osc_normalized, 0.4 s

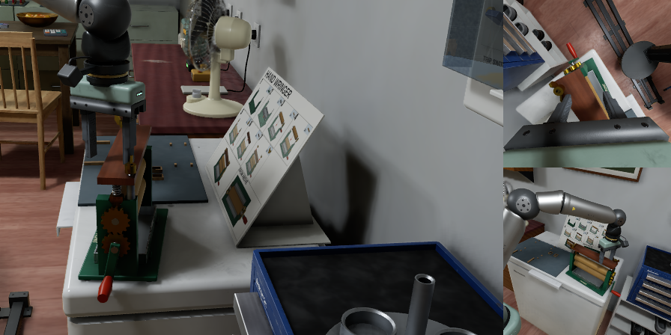R 476 -346 215, 0 0 -100, -85 52 0, 59. Base. Camera 489 -1316 563, 21 91 -36, 98 -21 6

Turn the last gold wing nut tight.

[0.093, -0.225, 0.001, -0.010, 0.008, 0.247, -0.08, 0.000, 0.000, 0.000]
